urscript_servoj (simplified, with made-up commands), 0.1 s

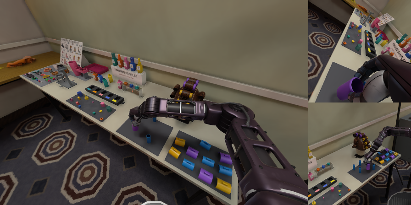R joints 79 23 -90 104 53 -56 51, 490 92 882, -1 11 -99, 75 66 7, 26, tips 13 19 104, 20 58 105, 5 58 105, -8 34 51, -18 33 45. Torso joints 608. Base. Head 0 42. Camera 135 -1 1336, 74 -1 -67, -1 -100 0
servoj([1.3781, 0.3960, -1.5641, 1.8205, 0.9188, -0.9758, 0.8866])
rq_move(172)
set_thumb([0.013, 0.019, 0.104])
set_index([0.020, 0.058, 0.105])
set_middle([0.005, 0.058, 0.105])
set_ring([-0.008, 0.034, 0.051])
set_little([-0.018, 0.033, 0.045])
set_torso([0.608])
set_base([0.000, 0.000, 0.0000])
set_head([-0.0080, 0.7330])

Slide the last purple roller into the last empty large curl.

servoj([1.3726, 0.5391, -1.4722, 1.8650, 1.0031, -0.8832, 0.8833])
rq_move(218)
set_thumb([0.014, 0.034, 0.100])
set_index([0.019, 0.051, 0.103])
set_middle([0.005, 0.050, 0.102])
set_ring([-0.008, 0.034, 0.049])
set_little([-0.018, 0.033, 0.044])
set_base([0.000, 0.000, -0.0001])
